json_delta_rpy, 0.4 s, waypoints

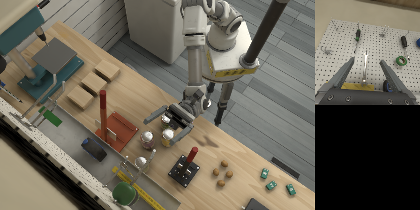R 396 560 662, 58 53 62, 67 -74 1, 80. Camera 424 791 1357, -4 -40 -91, -99 13 -1

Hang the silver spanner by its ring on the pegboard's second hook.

{"arm": {"position": {"x": -3.1, "y": -4.2, "z": -1.4}, "rotation": {"roll": 0.1, "pitch": 0.0, "yaw": -0.1}}}
